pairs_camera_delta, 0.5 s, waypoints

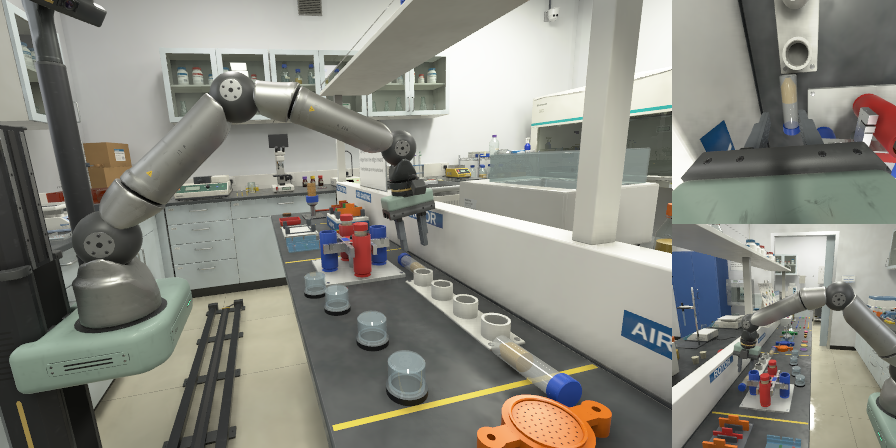R 185 44 784, 21 95 23, -95 25 -18, 40. Camera 283, -5 -98 -20

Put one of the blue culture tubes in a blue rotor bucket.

position x=+2 y=+50 z=+10
